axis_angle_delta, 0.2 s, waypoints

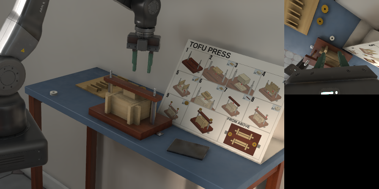R 555 48 163, -1 0 -100, 81 -59 0, 41. Camera -157 -1283 698, 44 81 -39, 89 -45 7

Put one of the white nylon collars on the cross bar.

position: 1.1 1.0 -2.1; rotation: 0.03 -0.07 -1.00 8.5
